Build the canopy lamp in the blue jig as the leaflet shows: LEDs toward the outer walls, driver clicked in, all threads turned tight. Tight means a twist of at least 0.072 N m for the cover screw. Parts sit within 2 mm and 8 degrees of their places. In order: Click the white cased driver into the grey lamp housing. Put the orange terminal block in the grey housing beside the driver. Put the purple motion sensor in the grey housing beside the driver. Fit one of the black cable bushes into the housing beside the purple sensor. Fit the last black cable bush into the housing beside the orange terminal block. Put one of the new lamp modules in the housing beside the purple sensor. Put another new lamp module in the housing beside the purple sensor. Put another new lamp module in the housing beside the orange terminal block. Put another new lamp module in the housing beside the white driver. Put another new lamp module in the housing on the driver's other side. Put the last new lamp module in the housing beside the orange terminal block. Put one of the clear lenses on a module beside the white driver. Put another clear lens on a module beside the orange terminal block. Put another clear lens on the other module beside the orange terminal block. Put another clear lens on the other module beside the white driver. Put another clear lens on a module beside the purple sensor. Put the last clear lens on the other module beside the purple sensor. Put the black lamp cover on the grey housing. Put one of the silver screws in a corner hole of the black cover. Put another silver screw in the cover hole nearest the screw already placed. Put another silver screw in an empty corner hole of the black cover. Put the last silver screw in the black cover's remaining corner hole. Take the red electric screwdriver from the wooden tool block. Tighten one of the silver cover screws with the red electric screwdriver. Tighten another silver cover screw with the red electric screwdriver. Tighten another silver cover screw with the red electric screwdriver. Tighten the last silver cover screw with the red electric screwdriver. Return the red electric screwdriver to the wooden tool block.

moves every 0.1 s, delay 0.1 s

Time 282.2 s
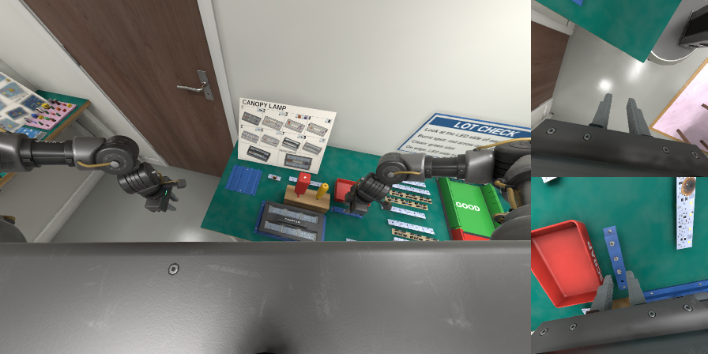C561 R587685315500600500475500403024e633575300 L411663312500600500500500400027e360561300

R500516500
R499508500
hold
hold
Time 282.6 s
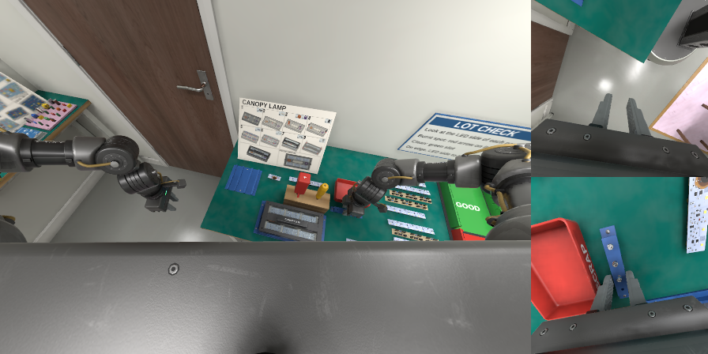C561 R587691315500600500475500403024e631579300 L411663312500600500500500400027e360561300

hold
R501500500500500500476
hold
hold
hold
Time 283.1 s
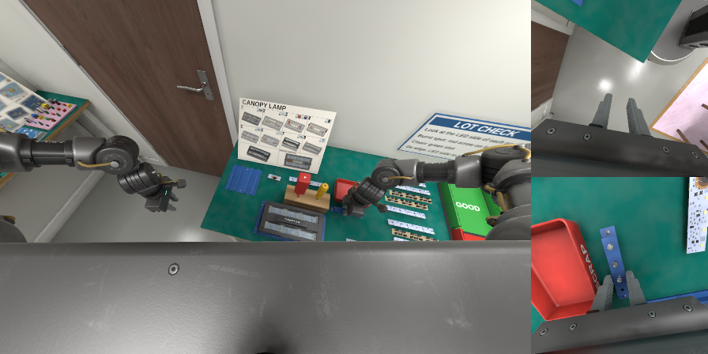C561 R587691315500600500475500403023e631579300 L411663312500600500501500400027e360561300

hold
hold
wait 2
R500492500
R499482500
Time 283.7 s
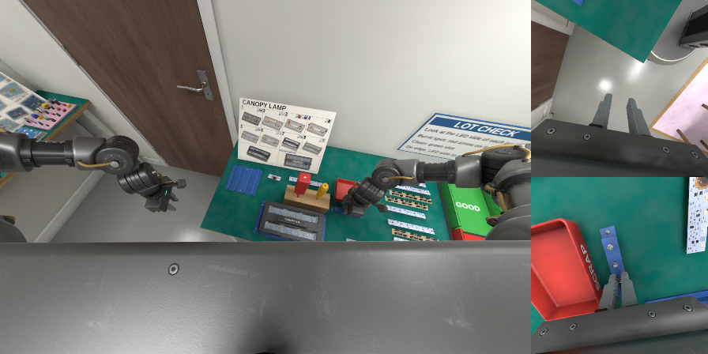C561 R587691315500600500475500403008e631579300 L411663312500600500501500400027e360561300

R498469499
R496462496500497500500
R493469494500486500500e503480505
R491482492500473499500
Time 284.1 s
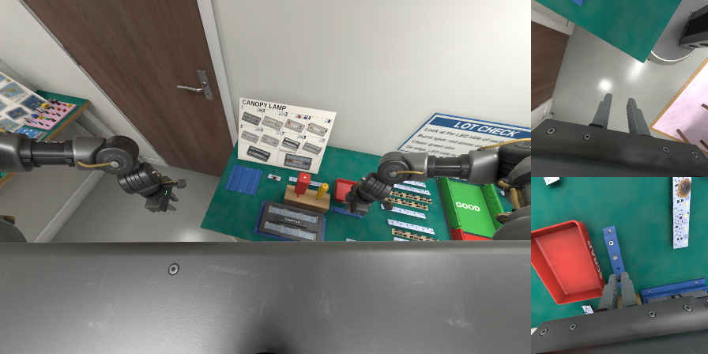C561 R586680314500600500476500403008e634573299 L411663312500600500501500400027e360561300

R489493490500465499500
R487497489500462500500
R487499489499462500500
R486500488499462500500
